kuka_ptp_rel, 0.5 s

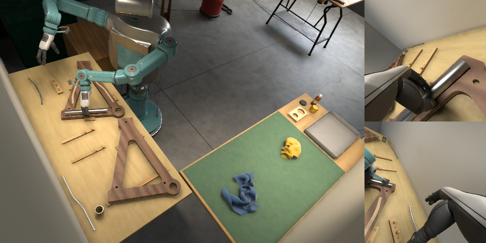R joints 128 73 -101 122 78 -76 51, 475 -316 251, 0 0 -100, 100 0 0, 96, tips 15 -12 123, 21 106 124, 4 106 125. L joints 88 -11 -97 59 49 -94 110, 566 -40 39, 0 0 -100, -79 -61 0, 23, tips 16 -26 124, 21 -64 125, 4 -65 125. Torso joints 288. Base. Camera 1264 700 1275, -60 -13 -79, -41 90 16

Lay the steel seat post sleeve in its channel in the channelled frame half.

L: GRIP(30.5)
L: SET_thumb({thumb_x -1.1, thumb_y 12.3, thumb_z 2.0})
L: SET_index({index_x 0.1, index_y -9.5, index_z 2.0})
L: SET_middle({middle_x 0.0, middle_y -6.7, middle_z 1.6})
